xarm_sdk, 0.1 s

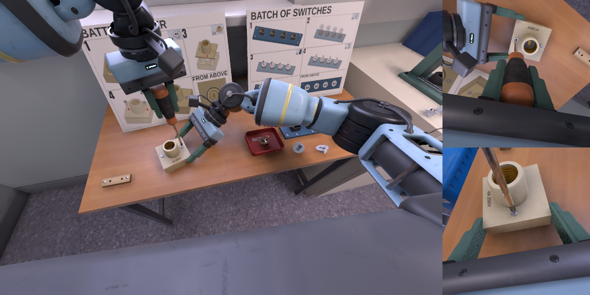R 495 72 26, -32 76 -57, 92 39 -1, 86. L 495 81 188, -1 -1 -100, -41 91 0, 29. Camera 224 -9 425, 54 -7 -84, -13 -99 0
right.set_servo_cartesian([494.7, 72.2, 26.4, -179.3, -55.2, 112.3])
right.set_gripper_position(661)
left.set_servo_cartesian([495.1, 81.4, 187.6, -179.9, -0.6, -155.7])
left.set_gripper_position(223)

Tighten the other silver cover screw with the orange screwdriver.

right.set_servo_cartesian([495.1, 72.3, 26.3, -179.3, -55.3, 112.2])
right.set_gripper_position(592)
left.set_servo_cartesian([494.1, 81.5, 188.4, -179.9, -0.5, -126.8])
left.set_gripper_position(9)
